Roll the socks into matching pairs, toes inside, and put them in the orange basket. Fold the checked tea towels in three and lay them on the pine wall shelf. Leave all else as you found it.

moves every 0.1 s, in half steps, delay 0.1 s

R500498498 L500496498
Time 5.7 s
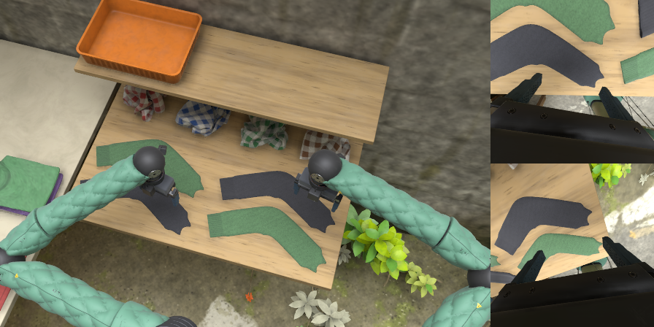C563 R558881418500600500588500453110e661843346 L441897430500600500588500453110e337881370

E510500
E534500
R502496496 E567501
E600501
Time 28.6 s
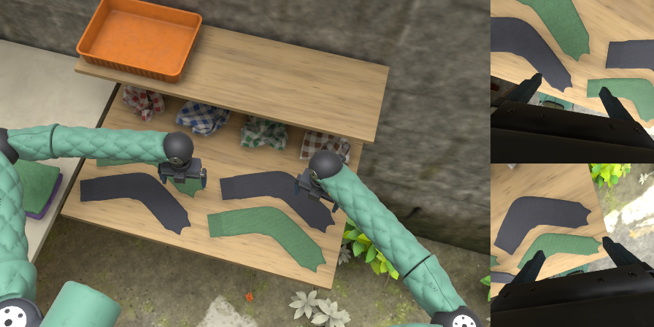C563 R559881417500600499588500452110e624822309 L461890436500600500599500489110e335840438

hold
hold
hold
E492501
L497498497 E473503
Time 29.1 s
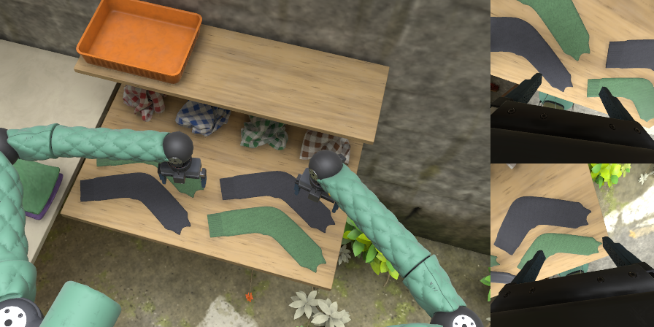C563 R559881417500600499588500452110e624822309 L460889436500600500599500489110e334840438

E443507
E411510
E381514
E359517
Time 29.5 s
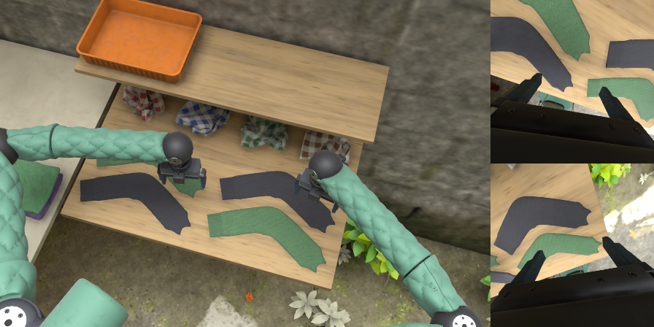C563 R559881417500600499588500452110e624822309 L460889436500600500599500489110e334840438

E344518
E338519
E344518
E359517
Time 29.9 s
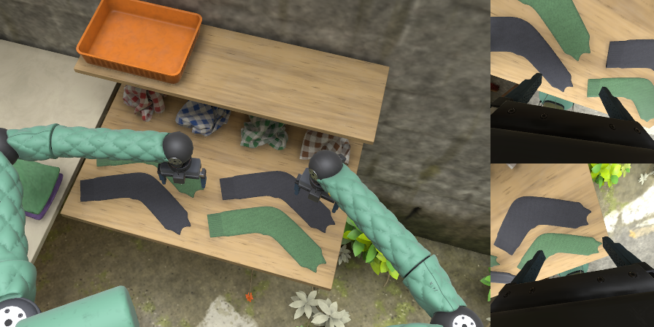C563 R559881417500600499588500452110e624822309 L460889436500600500599500489110e334840438

E381514
E411511
E445506
hold
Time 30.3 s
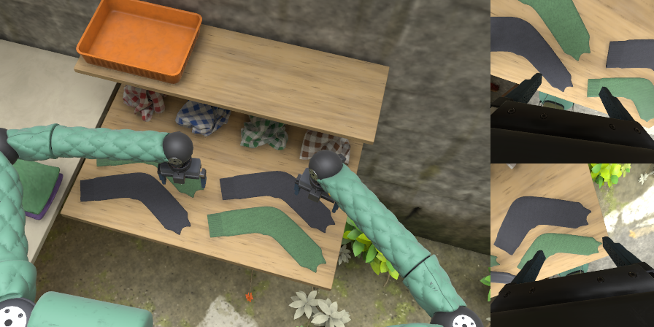C563 R559881417500600499588500452110e624822309 L460889436500600500599500489110e334840438

hold
hold
hold
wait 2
R505508503500504500495 L516502504500498500495
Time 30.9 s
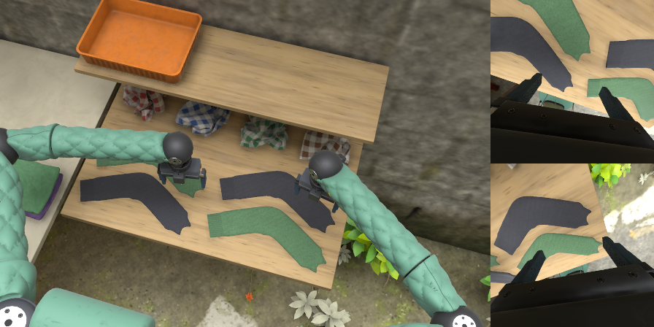C563 R559881417500600499588500452110e624822309 L460889436500600500599500489110e334840438

R511520507500508500484 L538508509500496500484
R521536513500514500500 L563520514500492500500
R524548516500518500483 L575528521502488499483e581518517
R524554516500520500500 L577536520502486499500e582520515
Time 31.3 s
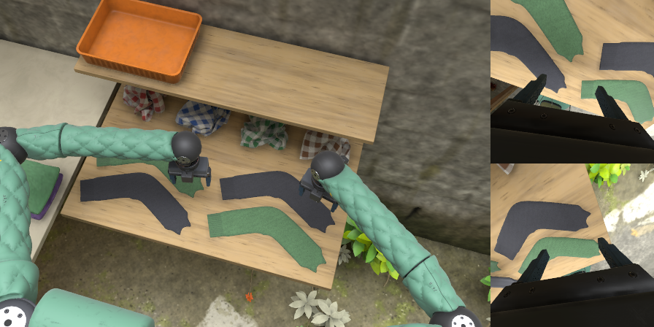C563 R561886419500600499585500447094e624824309 L468892438499600499600500493094e342842440

R519556513502520499489 L573538520501486498489e581524511
R513556509501520498500 L565544520501486498500
R511558507501520498489 L563546521501486498489
R508560506502518499500 L558550520502488499500
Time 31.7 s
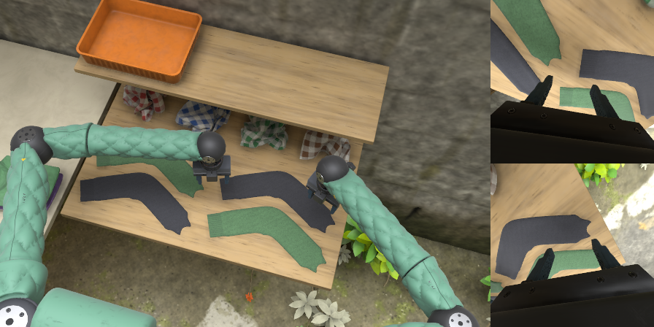C563 R566899422500600499576500436072e623828310 L484901443500600500600500503071e357846442

R505562503502518499500 L553554522502488499500
R502564499500512500500e493524519 L546558521
R500564500e492524521 L541560519
R498554499e493522519 L532554515
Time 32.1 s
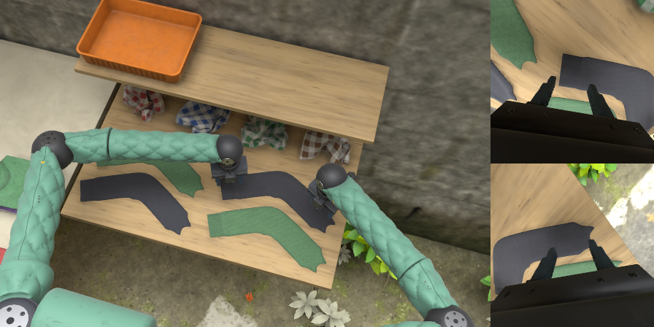C563 R568913423500600500568500427061e623833312 L496913448500600500599500511060e369852442

R495538497e493520519 L518542511
R496518499 L508522506
hold
hold
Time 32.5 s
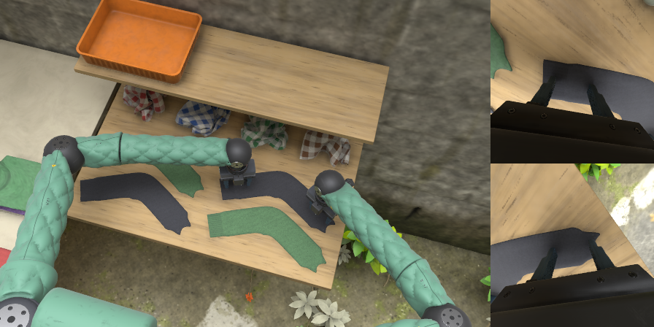C563 R568922423500600500568500427061e622835313 L501922451500600500599500511060e375857441

hold
R499498498
hold
R498496499
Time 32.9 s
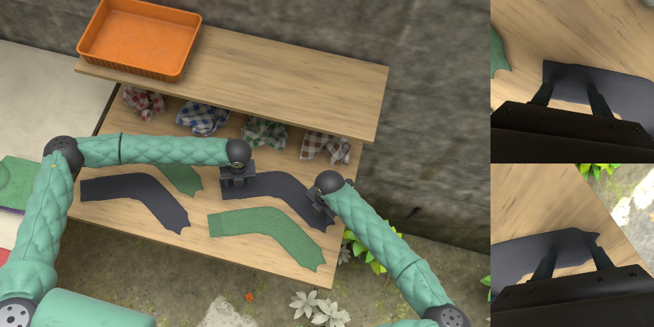C563 R568922423500600500568500427061e622836313 L501922451500600501599500511060e375857441

hold
hold
hold
L498498501
R498500499 L498500501
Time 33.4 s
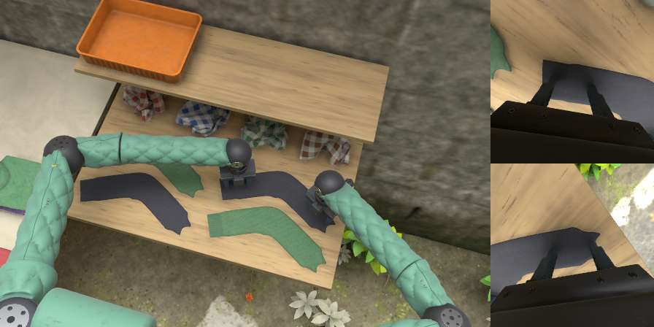C563 R568922423500600500568500427061e622835313 L501922451500600501599500511060e375857441

R498502499 L498502499
R497502497 L498504499
R498502499 L498504499
R498502499 L498502499
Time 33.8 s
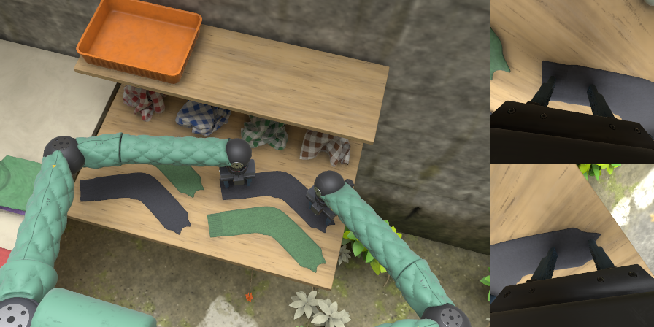C563 R567923423500600500568500427061e622836313 L501923451500600501599500511060e375858441

R498502499 L498502499
R499502498500500500497 L498504499500498500497
R499502498 L499504498
R498504499 L499504498
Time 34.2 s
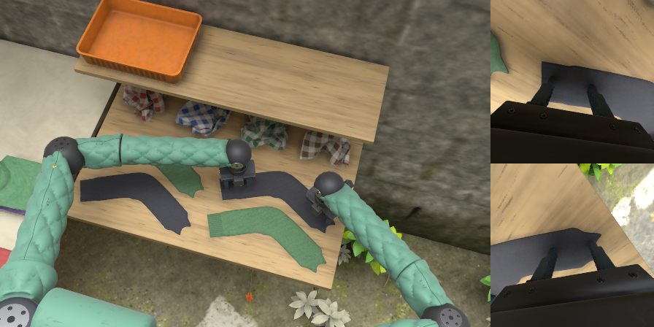C563 R568924423500600500568500427058e622836313 L501924451500600501599500511060e375858441

R498504501500502500492 L499504498500500500492
R496502501 L502504499
R495502504499500498491 L504504499500500500490
R493502504 L506502498
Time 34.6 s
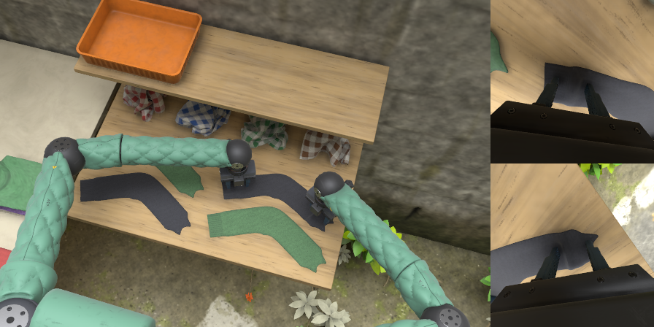C563 R567924423500600500568500426050e622837313 L501924451500600501599500512050e375858441

R493504504500500500492 L506502498500502500493
R493502504 L506504498
R494502502500500500490 L504502499499500498490
R492502502500500500490 L504502501499500498490
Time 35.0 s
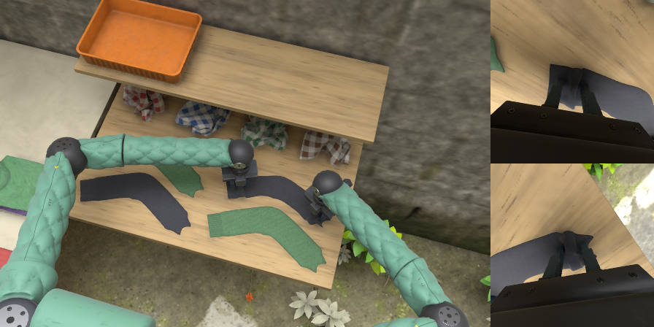C563 R566924425500600500568500426033e621837315 L503924451500600501599500511033e377858441

R492502502499500498493 L504502501500500500492
R493502504 L506502498
R493502504500500500490 L504502499500500500492
R493502504500500500492 L504502499
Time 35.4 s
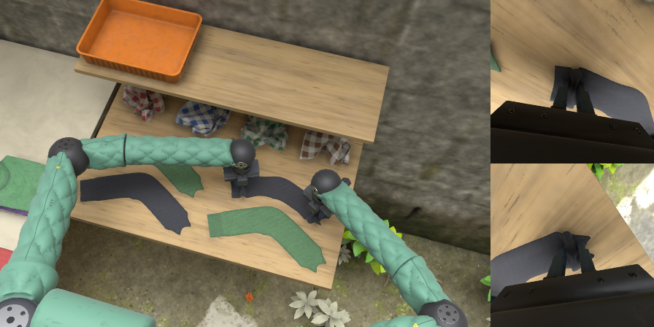C563 R565924426500600500568500426017e621837316 L504924451500600500599500511016e378859441

R492502502500500500493 L504504499500500500495
R492502502 L506502498
R492502502 L504502499
hold
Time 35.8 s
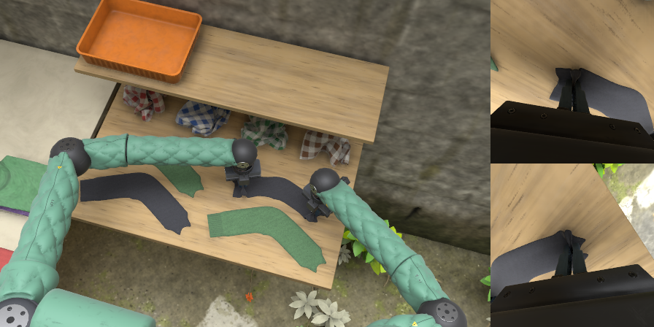C563 R565924427500600500567500426005e621837317 L505924451500600500599500511004e380859441

hold
hold
R494480495 L496482495
R491456492 L495458491
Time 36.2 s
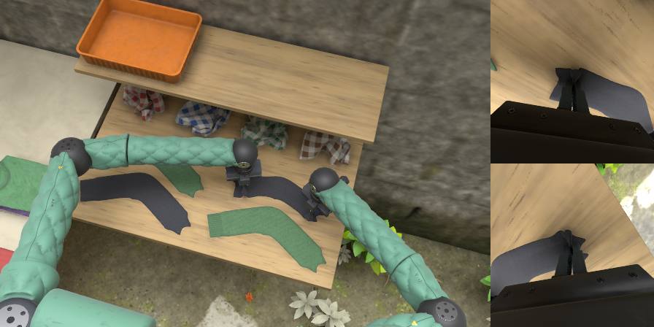C563 R564924427500600500568500426005e620837318 L506924451500600500599500511004e380859441

R484428488 L492428488
R477414486 L485414484
R468424485 L478424482e492468507
R460448487 L472448483e485478505
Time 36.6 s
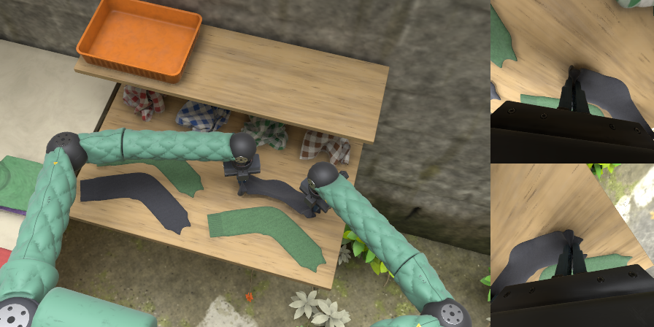C563 R561909425500600501568500426005e621833315 L504910449500600501599500511004e377854442

R449464490 L459462489e471486502
R436468496 L441470493e456492501
R420470497e482492551 L422472497e437492498
R407474497 L409474496e421494495
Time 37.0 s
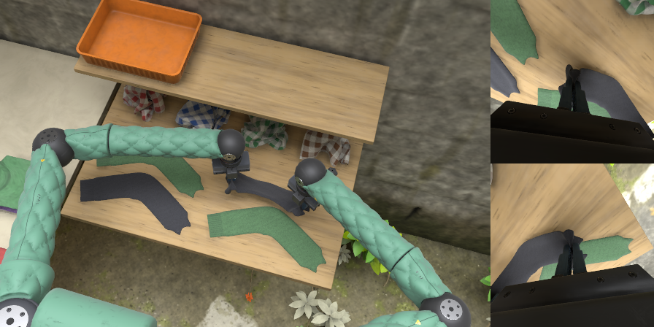C563 R550902423500600500568500426005e621831318 L494902447500600501599500511004e369849443

R399476499 L398476500e414492491
R398480500 L394482503e412492487
R396484502 L393486505e407494482
R393488506 L391488506e403496477
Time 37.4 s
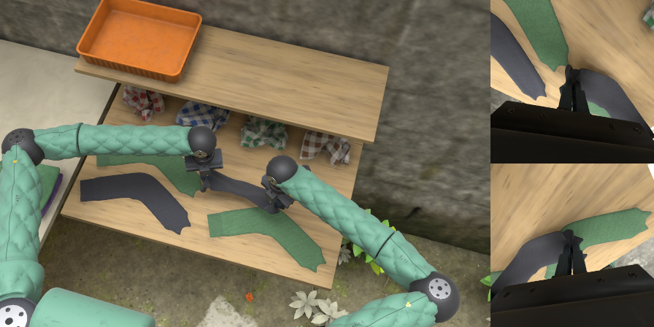C563 R529898423500600500567500426005e616829330 L473898447501600501599499511004e350846441

R397492506 L395492505e406494474
R403494505 L401494505
R409496503 L409496505
R411498504 L411498504
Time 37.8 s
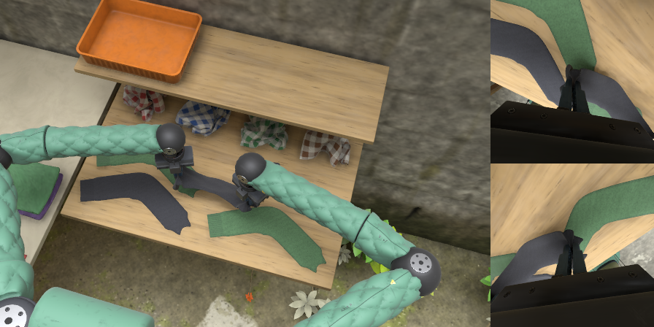C563 R511897424500600500567500426005e608829345 L454897448501600500599499511004e329844435

R412500506 L411500504
R412502506 L411502504
R409504505e441508573 L410504507
R412506506 L412506506
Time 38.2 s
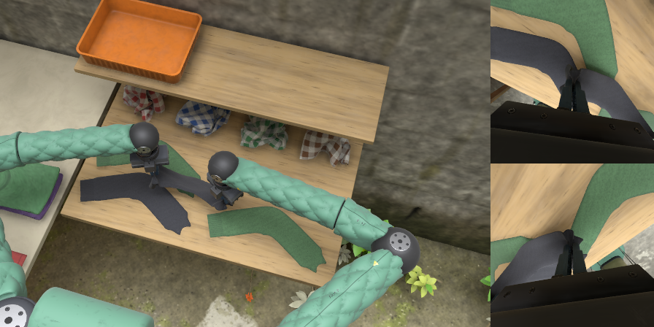C563 R490898426500600500568500426005e598831359 L433898450501600500599499511004e311844427

R412508508 L412508508e435494459
R414510507 L414510507e435492457
R414512507 L414510507e440496455
R414514507 L414514507e444500454
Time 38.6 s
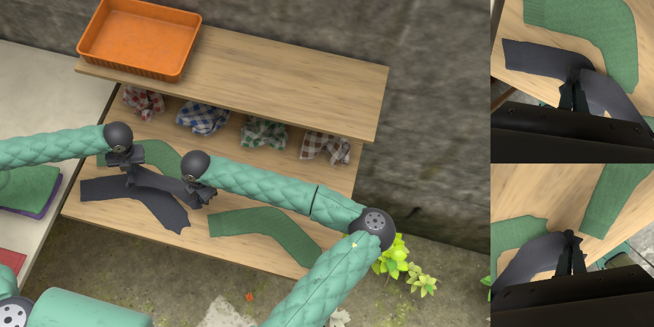C563 R471900428500600500568500426005e586832373 L415900452501600500599499511004e295842417

R412518508 L413516510e444496452
R415520509 L415520509e448498453
R431516508 L431516508e459498462
R451512504 L451512504
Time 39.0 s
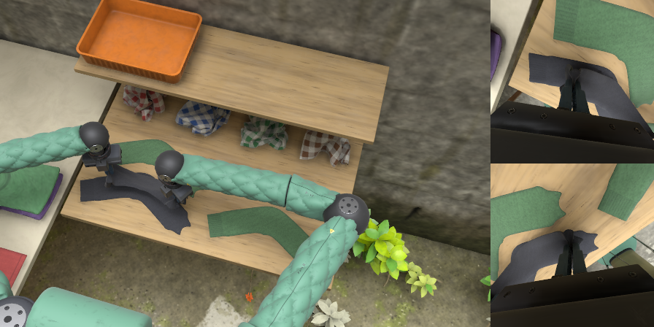C563 R453904430500600500568499426005e572836384 L397905454500600500599500511004e282840406

R478506503 L478504503
L494498500
R501498498
hold
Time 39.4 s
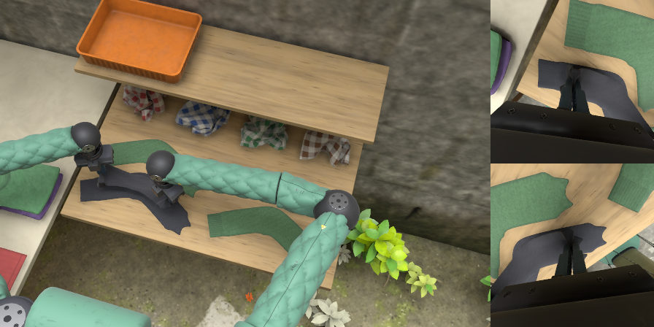C563 R448906431500600500567500426005e566837388 L392906455500600500599500511004e278840402

hold
hold
R501496498 L503496497
R503496497 L505496496
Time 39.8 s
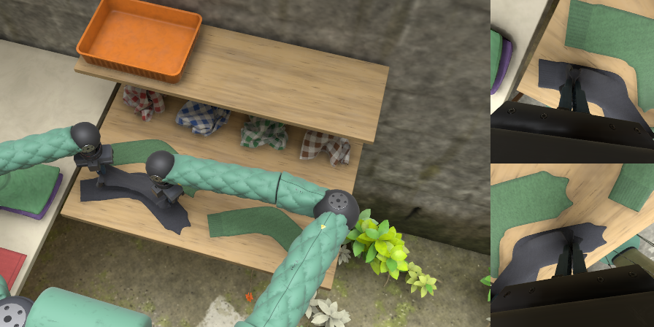C563 R448906431500600500568500426005e566837388 L392906455500600500599500511004e277840401

hold
hold
hold
hold
R496506499 L495506497
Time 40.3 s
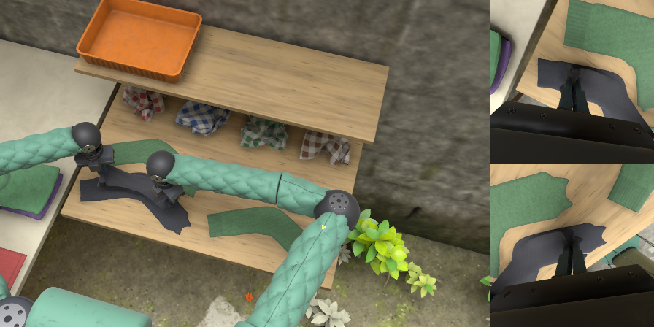C563 R448906431500600500568500426005e566837388 L392906455500600500599500511004e278840402

R492516502 L489516499
R489530504 L486528502
R487536504 L485536500
R492540500 L491538497
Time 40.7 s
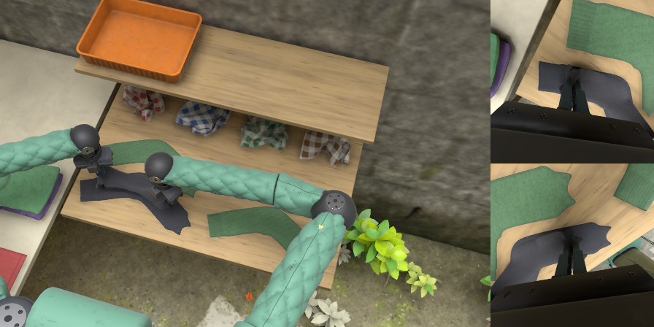C563 R446911432500600500568500426005e565839389 L390911455500600500599500511004e277841401

R498536494 L498536492
R504536486 L507534483
R508532479 L513532475
R509526476 L515524474
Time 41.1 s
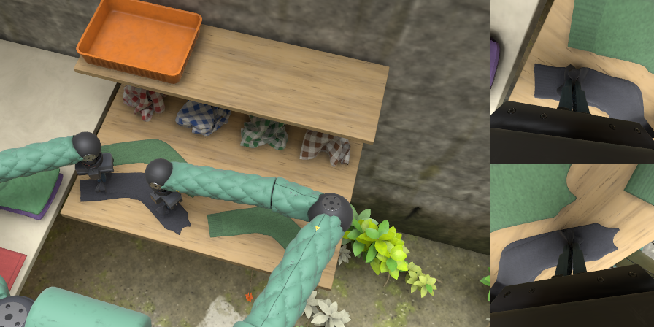C563 R446919431500600500568500426005e563844389 L390919453500600500599500511004e277844400

R508518479 L514518479
R505508488 L510508486
L505500494
Le507496508
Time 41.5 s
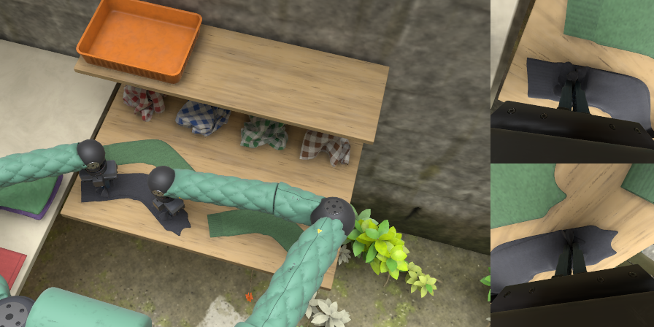C563 R447923427500600500568500426005e565847387 L392923450500600500599500511004e278846400

hold
hold
hold
R501498491500500500508 L489498497500500500510
R504498486500500500521 L478500496500500500522
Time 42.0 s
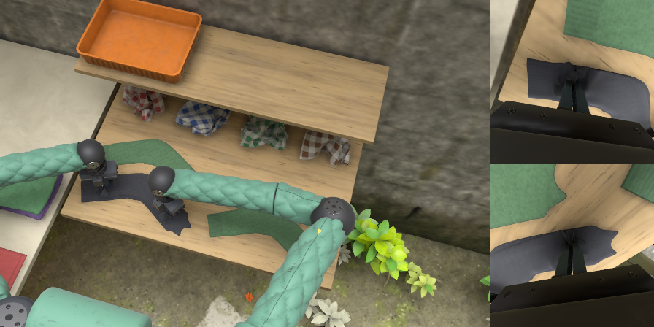C563 R447923427500600500568500426005e565847387 L392922450500600500599500511004e278845401

R505498484 L476498497
R508498485500500500520 L480498496500500500527
R510498486 L484498496
R510498486500500500512 L486498496500500500513
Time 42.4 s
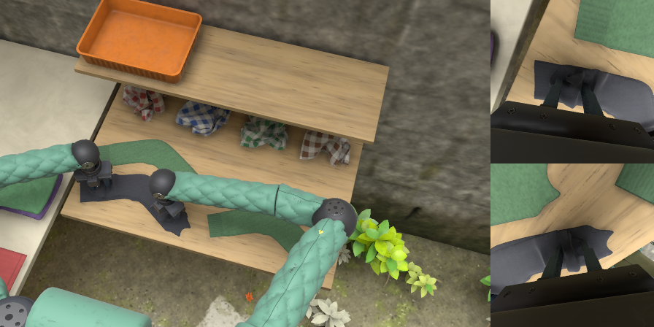C563 R448923425500600500568500426039e566847386 L387923450501600500599499511039e275844397

R513498488 L491498497
R513498488500500500513 L493498496500500500513
R514498490
R514496492 L499494496
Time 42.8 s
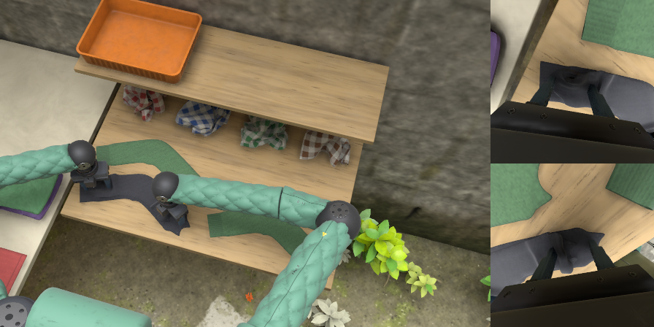C563 R450923423500600500568500426064e569847385 L385923449501600500599499511065e273843396

R519488492 L501486496
R520476492 L505476496
R522460491 L511460495
R524446490 L517446493
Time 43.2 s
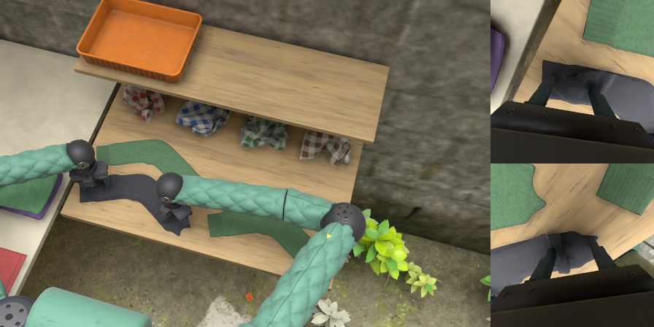C563 R454921421500600500567500426064e572846383 L385921449501600500599499511065e273843395

R524434490 L520434492
R524432490 L522432491
R517456493 L515454493
R508482498
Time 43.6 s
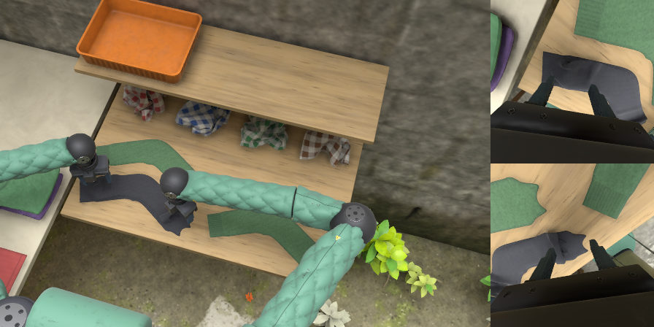C563 R458909420500600500568500426064e577839380 L389909448501600500599499511065e274840397

R499496498
hold
L501496498
hold
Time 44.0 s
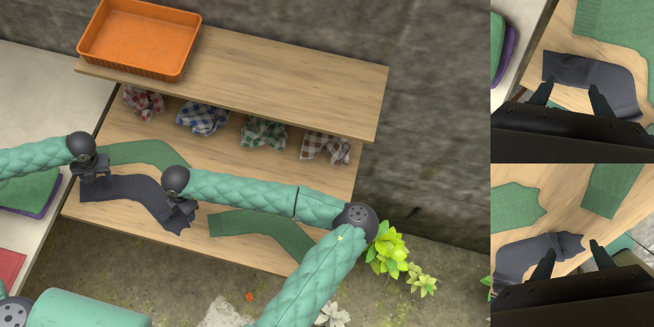C563 R459907420500600500568500426064e578838379 L389907448501600500599499511065e274840397

R503498495 L503494497
L503494497
hold
hold
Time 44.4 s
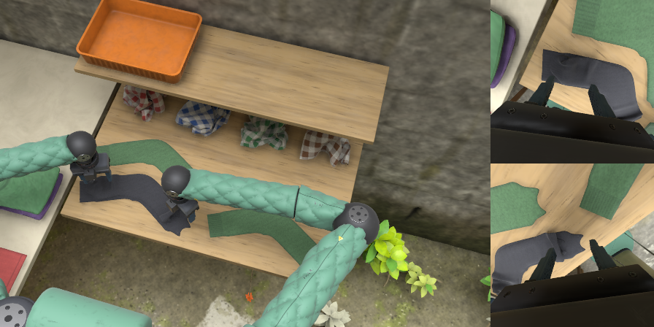C563 R459907420500600500567500426064e578838379 L390907448501600500599499511065e274840397

hold
R501496498e497498503
R502494499501496504500e500496500
R502492501502492508500
R501490502505488511500
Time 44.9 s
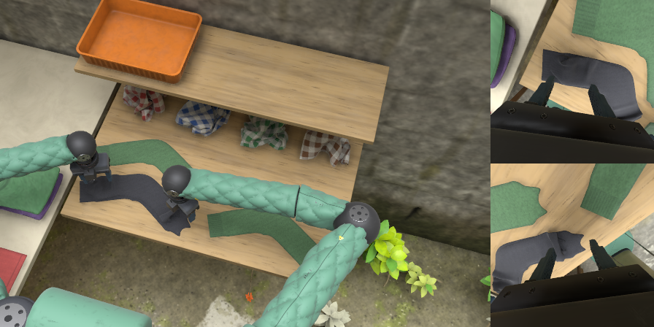C563 R459906420499600500569501427064e578837379 L390907448501600500599499511065e274840397

R499486504508484514500e518504484
R500482508510480520500e523500478
R502474512513476523500e532504469 Le507496508
R502466514518470526500e537504464
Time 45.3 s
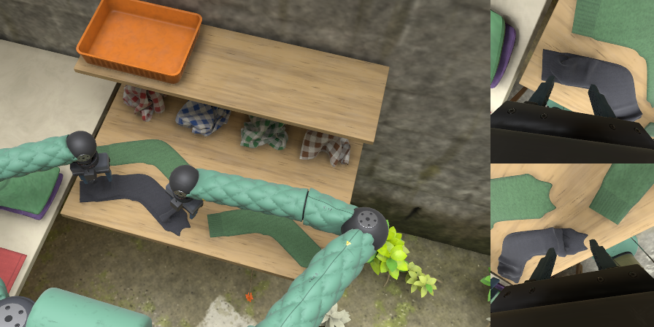C563 R459904421489599504575511435064e583837375 L390907448501600500599499511065e274840397

R503460516523468528500e543508456
R505452517528466529500e546506451
R508444519534464529500e546504446
R510434518540462530500e549500441
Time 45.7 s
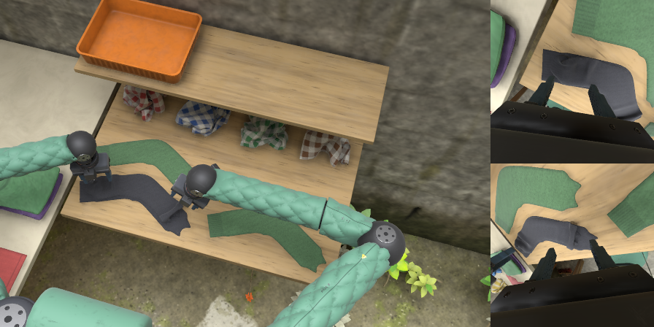C563 R460895425465592516584539461064e592837366 L390907448501600500599499511065e274839398

R514426519548460527500e548502437
R518418518554462525500e549502433
R523410514557466522500e549502429
R528406510560468519500e545506428 L501498498
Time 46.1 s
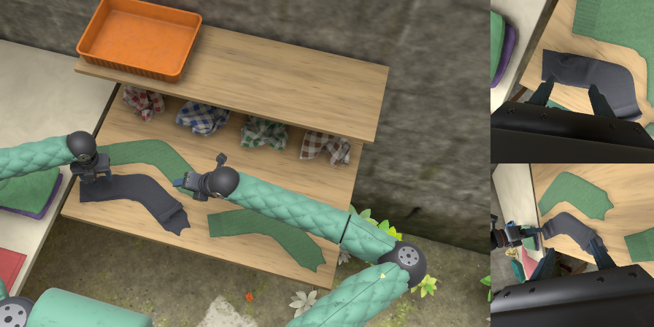C563 R463880430442575533579561502064e603836352 L390907448501600500599499511065e274839397

R533400507565470516500e546504423
R538400501567474513500e540500425
R538398495568478511500e538496426
R539402490565484507500
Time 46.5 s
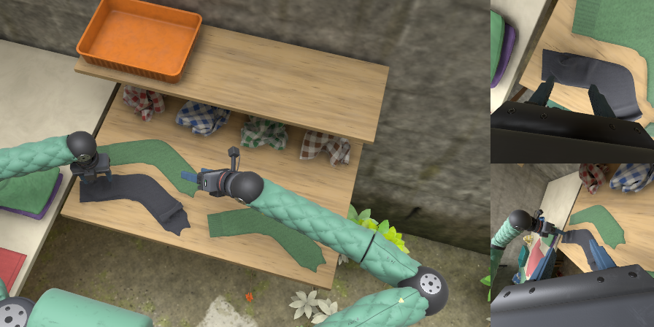C563 R469862431428552546569559542064e613835336 L390907448501600500599499511065e274839397

R542404487564488504500
R541410483561490502500
R538418480557494501500
R535426477551496501500
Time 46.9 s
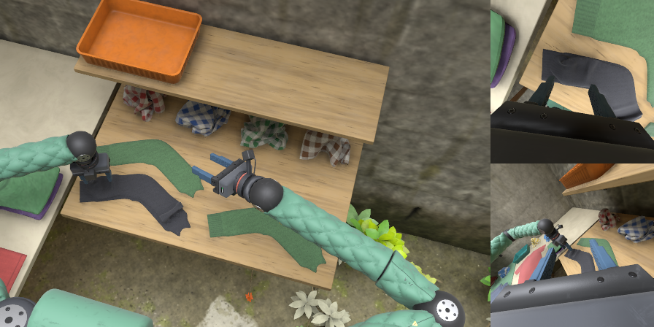C563 R478840429421522558562530573064e620834321 L390907448501600500599499511065e274839397

R529436479544498499500
R523446480537500499500
R518458482529500499500e506500477
R512470486521500500500e504494486
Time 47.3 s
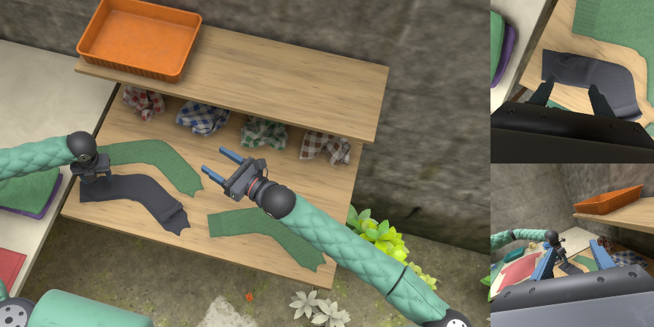C563 R484828425421506561561508579064e623833310 L390907448501600500599499511065e274839397

R505480490513500500500e503492495
Re499500504
hold
R497500497
